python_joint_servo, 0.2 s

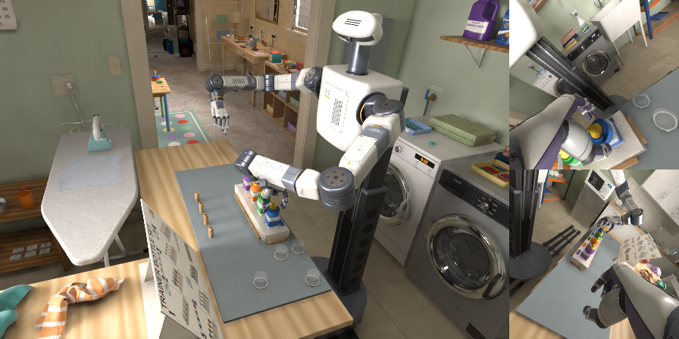R joints 33 71 -29 94 111 -87 -76, 451 -387 227, 0 1 -100, 0 100 1, 16, tips 15 25 124, 15 69 126, 6 43 74, -10 40 66, -22 39 59. L joints 66 32 -83 94 103 -102 -115, 409 129 135, 0 0 -100, 100 2 0, 58, tips 21 -10 125, 23 -84 126, 5 -84 126, -10 -42 58, -22 -41 52. Torso joints 830. Base. Camera 849 1027 866, -32 -80 -50, -94 35 4
right.servo_j([0.576, 1.241, -0.502, 1.638, 1.934, -1.527, -1.328])
right.gripper.move(0.016)
right.move_thumb(0.015, 0.025, 0.124)
right.move_index(0.015, 0.069, 0.126)
right.move_middle(0.006, 0.043, 0.074)
right.move_ring(-0.010, 0.040, 0.066)
right.move_little(-0.022, 0.039, 0.059)
left.servo_j([1.157, 0.557, -1.452, 1.637, 1.794, -1.784, -2.014])
left.gripper.move(0.058)
left.move_thumb(0.021, -0.010, 0.125)
left.move_index(0.023, -0.084, 0.126)
left.move_middle(0.005, -0.084, 0.126)
left.move_ring(-0.010, -0.042, 0.058)
left.move_little(-0.022, -0.041, 0.052)
torso.move(0.830)
base.move(0.000, 0.000, 0.000)

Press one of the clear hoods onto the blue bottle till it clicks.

right.servo_j([0.577, 1.241, -0.502, 1.643, 1.933, -1.526, -1.324])
right.move_index(0.015, 0.068, 0.126)
right.move_little(-0.021, 0.039, 0.058)
left.servo_j([1.149, 0.677, -1.406, 1.734, 1.839, -1.749, -1.910])
left.gripper.move(0.060)
left.move_thumb(0.016, -0.009, 0.125)
left.move_middle(0.006, -0.085, 0.126)
left.move_ring(-0.010, -0.041, 0.064)
left.move_little(-0.021, -0.040, 0.057)
